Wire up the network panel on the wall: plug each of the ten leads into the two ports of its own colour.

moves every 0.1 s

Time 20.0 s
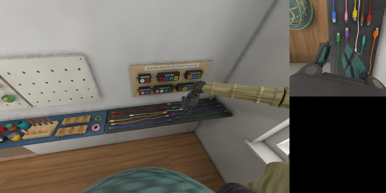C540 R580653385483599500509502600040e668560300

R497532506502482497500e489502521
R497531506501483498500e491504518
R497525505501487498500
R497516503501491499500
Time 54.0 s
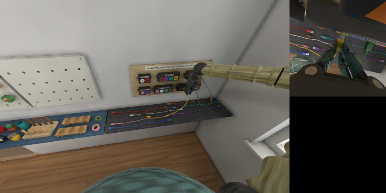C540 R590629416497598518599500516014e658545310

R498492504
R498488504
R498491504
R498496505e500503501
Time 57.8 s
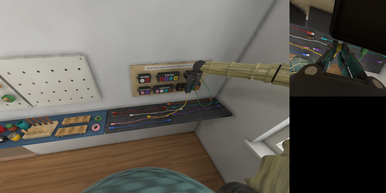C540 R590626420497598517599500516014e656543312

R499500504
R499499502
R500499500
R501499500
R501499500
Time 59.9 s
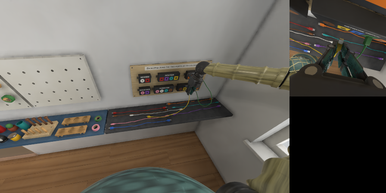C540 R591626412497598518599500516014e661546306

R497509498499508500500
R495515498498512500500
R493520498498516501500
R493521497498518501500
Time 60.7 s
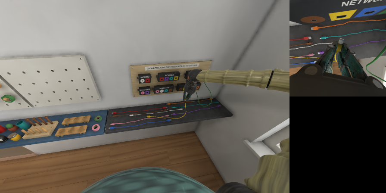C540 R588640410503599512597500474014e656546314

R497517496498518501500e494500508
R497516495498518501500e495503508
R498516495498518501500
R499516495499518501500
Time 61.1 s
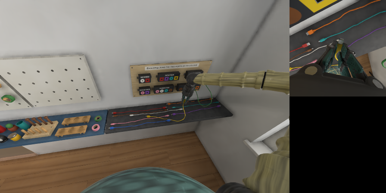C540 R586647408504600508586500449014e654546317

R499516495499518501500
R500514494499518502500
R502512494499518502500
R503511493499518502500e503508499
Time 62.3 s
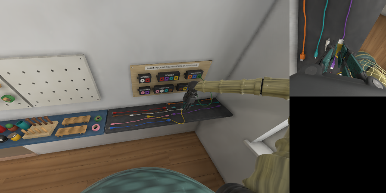C540 R590662400501600500517500402014e657551315

R508510475499509506500
R508515474499504506500
R504520478499501505500
R501522488499500503500e507514493
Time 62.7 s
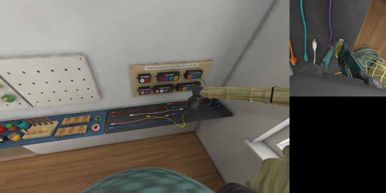C540 R593669390493600499509500400014e663557306

R501520495
R500512498
R500503499
hold
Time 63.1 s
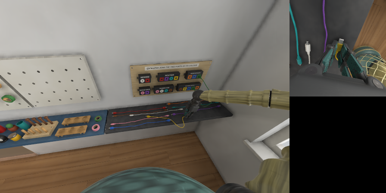C540 R594674389492600499509500400014e664559307

hold
hold
R500502499500500500516
hold
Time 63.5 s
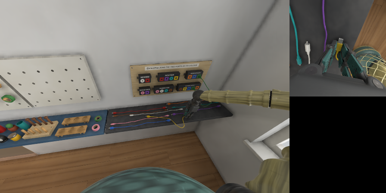C540 R594674389492600499509500400024e664559306

hold
R499500500
hold
hold
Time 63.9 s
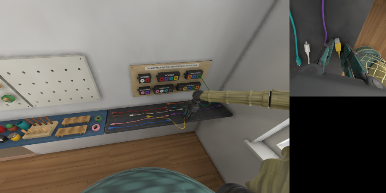C540 R594675389492600499509500400030e664560306

hold
R499499499501498498500
R498498499501494497500
R496498498501490495500
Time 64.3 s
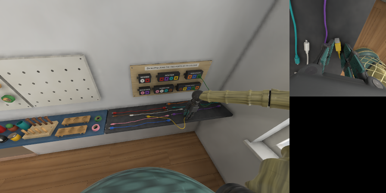C540 R593674388494600500513500401030e663559307

R496498497501487493497
R495498497502486492500
R495498497502486492497
R495500496502486493500
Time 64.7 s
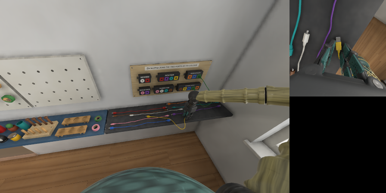C540 R591674387506600502536500407026e660555311

R496502497502486493500e495497507
R497502498502489495500
R497502499502493497500
R498501499501497498500
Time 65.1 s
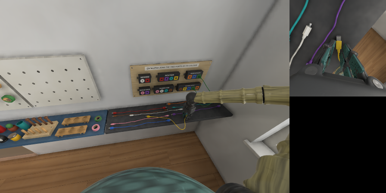C540 R590674387512599507549500413026e659554313

hold
hold
R500501499500500501475
hold
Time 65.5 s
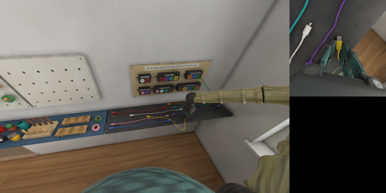C540 R590674386512599506549500413016e659554313

R499501500
hold
hold
R500501500
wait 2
R499491499
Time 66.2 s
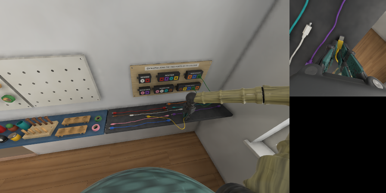C540 R590674386512599507549500413014e659554313

R498481499500500500500
R497474499500498499500
R498473499500495499500
R499476501501489499500e506498489
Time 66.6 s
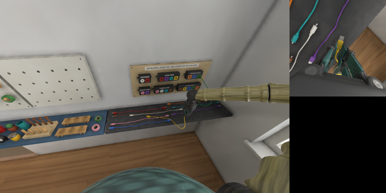C540 R590665386512599507552500415014e660551310

R500478501501484499500
R500478502501482499500
R501477503501481499500
R501475504501481498500
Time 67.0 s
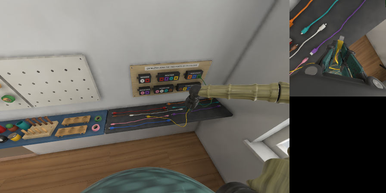C540 R590655387510599512573501431014e663550304

R502473506501481498500
R503466511501481499500e505496488
R503460514501482499500e505498489
R503457516502482499500
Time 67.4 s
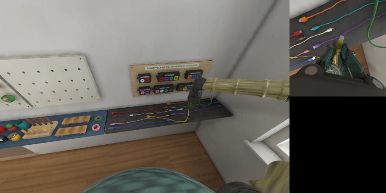C540 R591641391508598516589500455014e666548299

R504460517502482499500
R503468516502481499500
R502477513502481499500
R501485511502482499500
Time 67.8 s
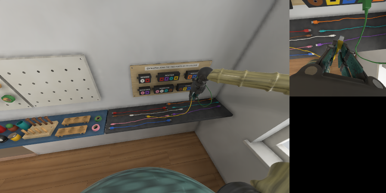C540 R593627398504598521598500482014e666546296

R499490510502482499500
R499493511502481500500
R499496513502482500500e500504502
R498499516501487500500e496500508
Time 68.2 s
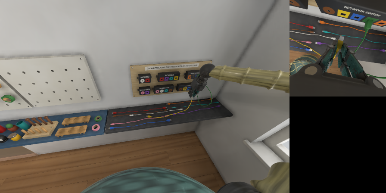C540 R592623403498597523600500509014e666546296

R497500520501493500500e491494514
R495500522500497500500e489491517
R496501520
R498501512
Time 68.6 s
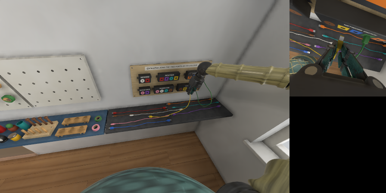C540 R591624412496597523599500516014e662543303

R499501504501500500500
hold
R499499499
R498499500
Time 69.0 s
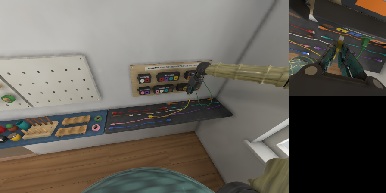C540 R591624413496597524599500516014e661543304

hold
R500499499
hold
hold
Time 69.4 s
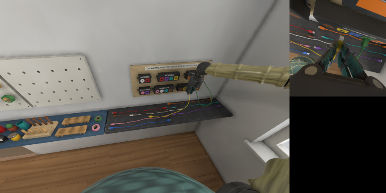C540 R591624413496597524599500516014e661543304

hold
hold
hold
R499503504499500499500
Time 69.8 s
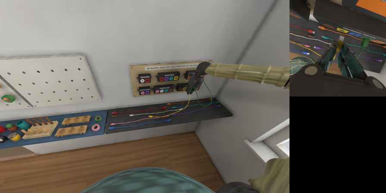C540 R591624413496597524599500516014e661543304

R497507508
R496509510
R497508509
R498504506
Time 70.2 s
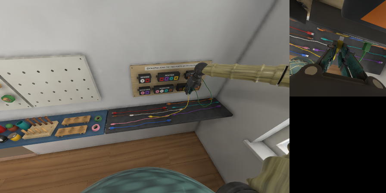C540 R590628417497597522599499516014e658541308

R499501502
hold
R499501501
hold
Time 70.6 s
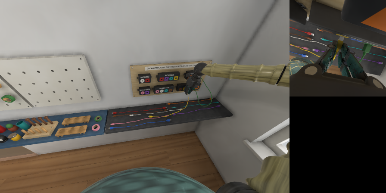C540 R590628417497597523599500516014e658541309

hold
hold
R499500503
R499499505
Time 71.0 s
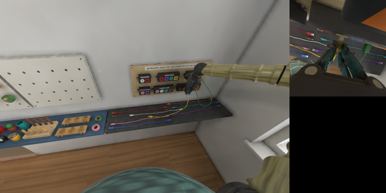C540 R590628417497597522599500516014e658541309

R498496505
R499494504
R500495503
R500497503
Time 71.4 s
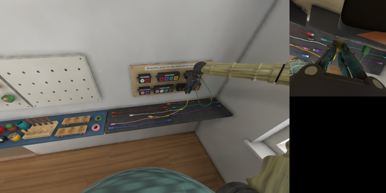C540 R589627418497598521599500516014e657540310

hold
hold
hold
hold
R499496505
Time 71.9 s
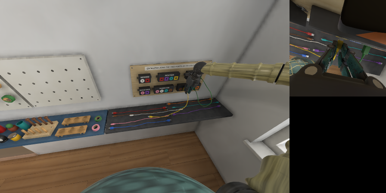C540 R589627418497598521599500516014e657540310

R498495509
R498494512
R498495513e498502504
R497498510e499503503
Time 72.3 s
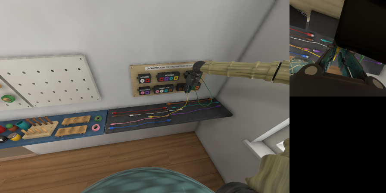C540 R589627421497598519599500516014e655540313

R498501509
hold
hold
hold
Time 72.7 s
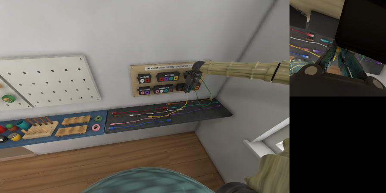C540 R589627421497598520599500516014e655540313

R499500504
R499500499
R499500498
hold
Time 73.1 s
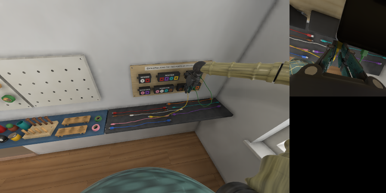C540 R589627420497598521599499516014e656540311

R499499499
hold
hold
R499499502
R499499505
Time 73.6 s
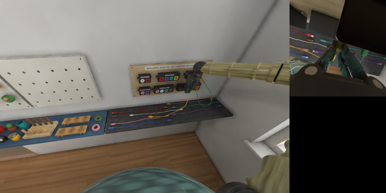C540 R589627420497598521599500516014e656540311

R499500503
R500500500502500500516
R500500499
R498500499501500500500
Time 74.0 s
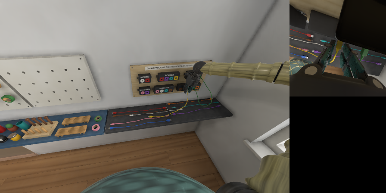C540 R589627420497597522599499516031e656540311

R499498499
hold
hold
hold
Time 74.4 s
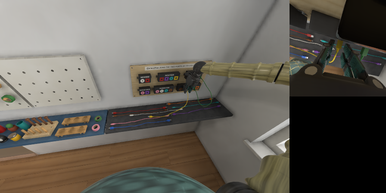C540 R589627420497597523599499516030e656540311

R499500500
hold
hold
hold
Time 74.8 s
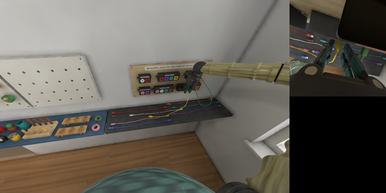C540 R589627420497597523599499516030e656540311

hold
hold
hold
hold
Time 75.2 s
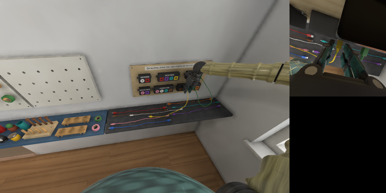C540 R589627420497597523599499516030e656540311

hold
hold
hold
hold
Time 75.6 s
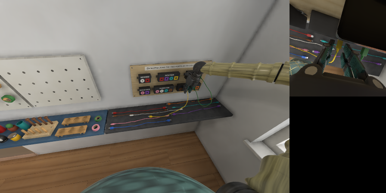C540 R589627420497597523599499516030e656540311

hold
hold
hold
hold
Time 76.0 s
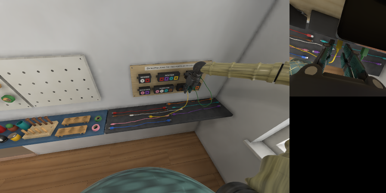C540 R589627420497597523599499516030e656540311

hold
hold
hold
hold
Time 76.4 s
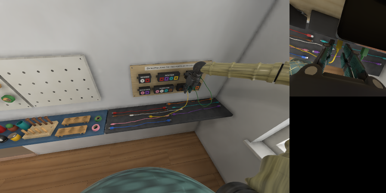C540 R589627420497597523599499516030e656540311

hold
R500490494
R501481487
R503477476e515504478
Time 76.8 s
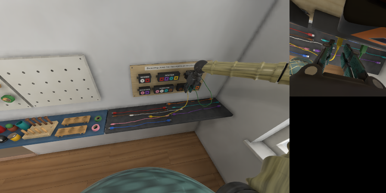C540 R590623417497597523599499516030e658540307

R504478466e520510471
R506480456
R504483450499499500500
R499488453498495500500
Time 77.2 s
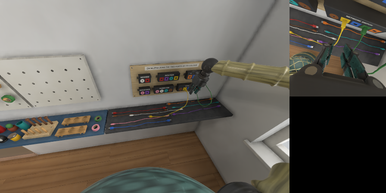C540 R592615400496597523599500517030e668546293

R493495461498490499500
R488501469497485498500
R485505476496482498500
R479510482496481499500e498500505
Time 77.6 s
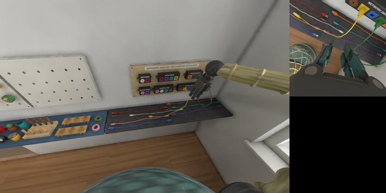C540 R588614386494598519593499536030e672551286

R473515486496481499500e494496513
R469520490496481498500
R467523493497481498500
R463526497498480498500
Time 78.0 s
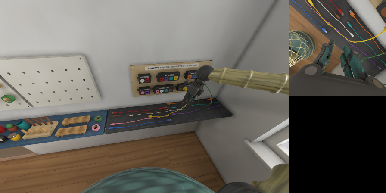C540 R575622381492599512579499561030e667546294

R460529499498481498500
R457532502498482499500e470483543
R455533504498482499500e467489546
R455534505498483499500e464493548
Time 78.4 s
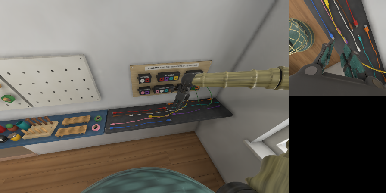C540 R557636382493600506559499581030e654538313

R456533506499484499503e463496546
R458532506499483498500e462498544
R462529507500482498503e462501540
R462528507500481498500e461504538
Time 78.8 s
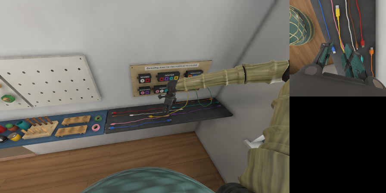C540 R541648383495600502539500592035e637537332

R462528508500481498503e459507537
R462529508500482498500e457510536
R462529508500482498500e457511534
R469524507500485498500e466511526
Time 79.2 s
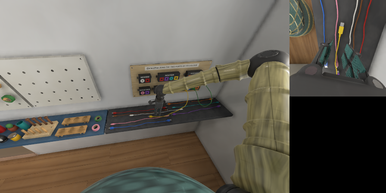C540 R523663387498600500508500600039e618541348

R478517505500490499500
R489508502
R497502501501499500500
R499499501
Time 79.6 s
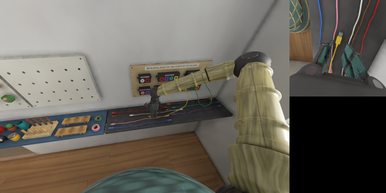C540 R517667388500600500499500600039e611543353

hold
hold
R501500500
hold
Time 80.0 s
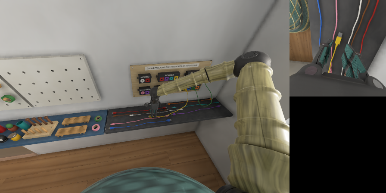C540 R517667388500600500499500600039e611543353

hold
R501508498500501500483
R501517496500502500500
R501521497e497512505
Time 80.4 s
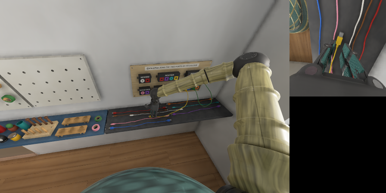C540 R517671388500600500500500600022e610545353

R500518499e497513505
R500510500
hold
hold
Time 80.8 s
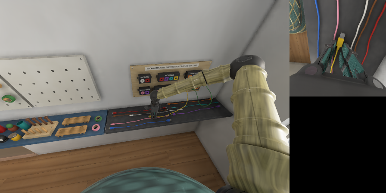C540 R517674388500600500501500600022e610547355

R500506500500500500513
R499505500500500500526
R499504500
R500503498
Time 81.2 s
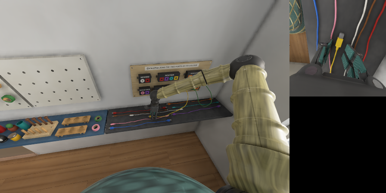C540 R517675388500600500501500600047e610547354

R500498498
R500495498
R500495499
hold
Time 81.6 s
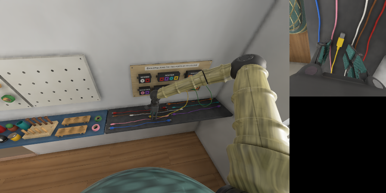C540 R517673387500600500501500600048e610546354

hold
R499500500500500500474
hold
R500499500
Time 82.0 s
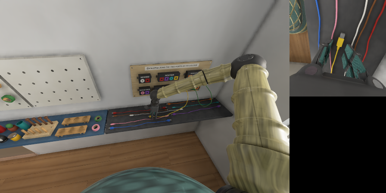C540 R517673387500600500501500600029e610546354

hold
hold
hold
R499503500
R499508500
